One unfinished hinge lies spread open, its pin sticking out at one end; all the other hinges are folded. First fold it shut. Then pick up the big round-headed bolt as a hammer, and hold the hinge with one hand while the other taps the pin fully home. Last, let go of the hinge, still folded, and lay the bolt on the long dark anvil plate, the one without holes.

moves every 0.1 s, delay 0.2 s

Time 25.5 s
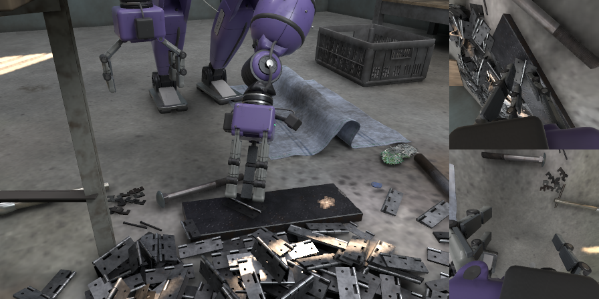C528 R456561440500600500408500460128e386482483 L512600399489581443514558580028e546487486

L530500508504490500500
L530501508504490500500
L530501507504490500500
L527501506504491500500e514496500
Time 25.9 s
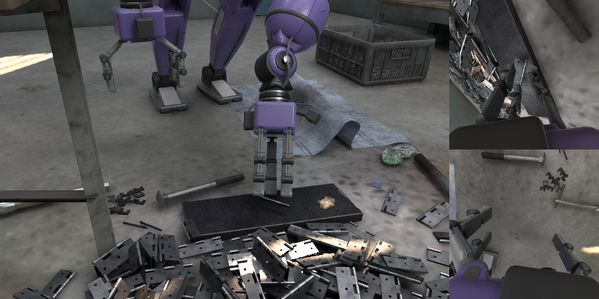C528 R456561440500600500408500460128e386482483 L526600402498585447502553585028e555487488

L525501505503492500500e512495499
L521501505502493500500
L517500504502495500500
L510496502502497500500
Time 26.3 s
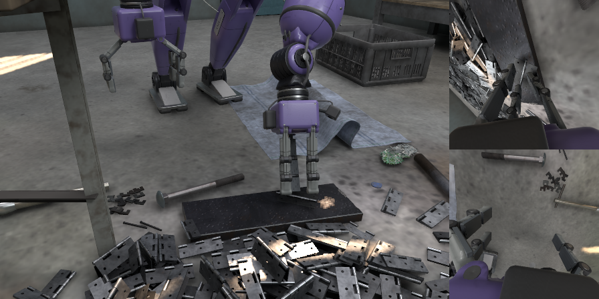C528 R456561440500600500408500460128e386482483 L538600405505587451490549587028e560485488

L503491500501499500520
L499486500
L500484500501501500528
L501491500504507498500
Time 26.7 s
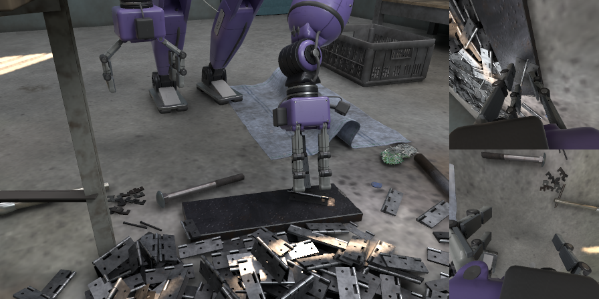C528 R456561440500600500408500460128e386482483 L541596406507588453487547587030e566484489

L502499501508514495535
L502502501510517494500
L502502501511517494518
L503502502511517494500
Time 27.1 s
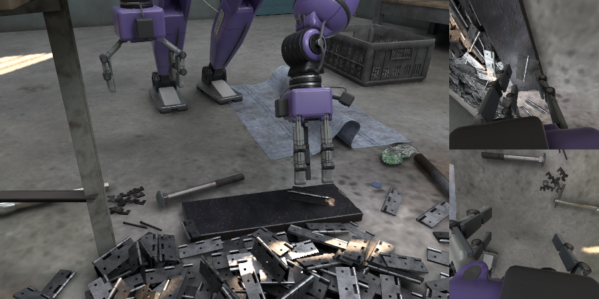C528 R456561440500600500408500460128e386482483 L542594406505591460502540592064e568479483

L502501502510516494500
L501500501506509496500
hold
hold
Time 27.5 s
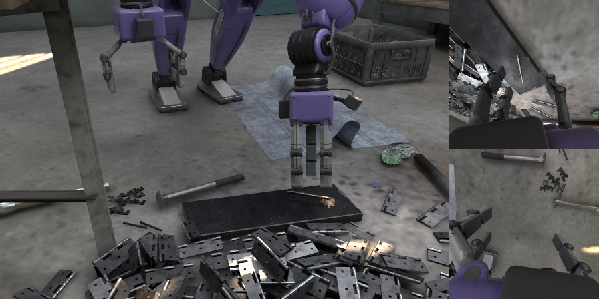C528 R456561440500600500408500460128e386482483 L543595407506596472528525593072e564475477

hold
L502512501501502500504
L505522502501503500500
L504516502
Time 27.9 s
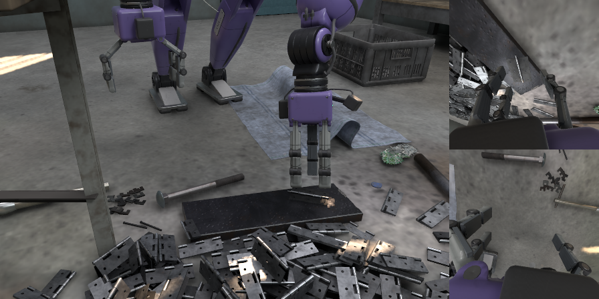C528 R456561440500600500408500460128e386482483 L543596407506596473529524593072e561476477

hold
hold
hold
hold
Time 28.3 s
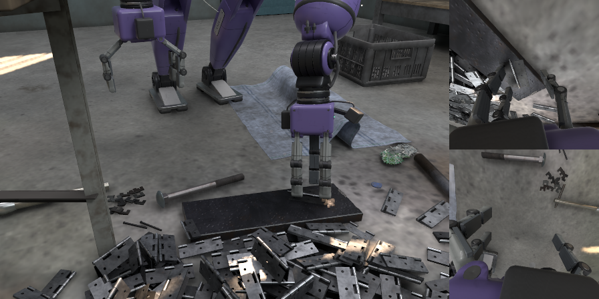C528 R456561440500600500408500460128e386482483 L545601407505596474531523592076e557479478

hold
L500501500
L500502500
L499502500
L499502500
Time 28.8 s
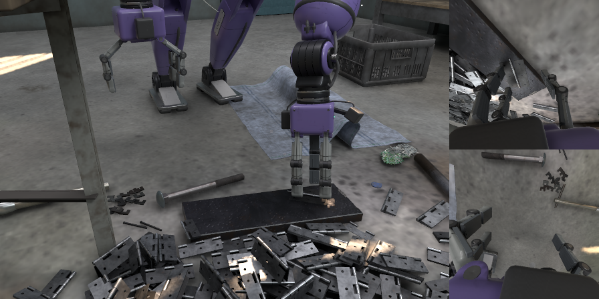C528 R456561440500600500408500460128e386482483 L545601407505596474531523592076e556479478

L500502500
L500502500
L500503500
L500503500
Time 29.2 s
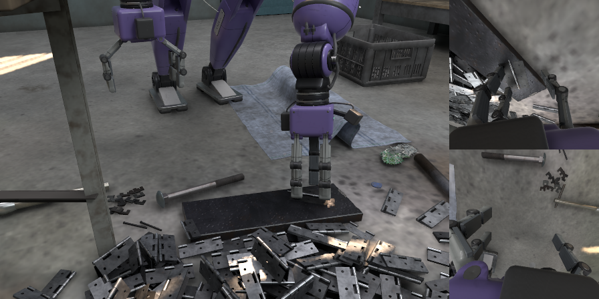C528 R456561440500600500408500460128e386482483 L545602407505596474531523592076e554480478

L500502500
L500502500
L500503501
L500504501
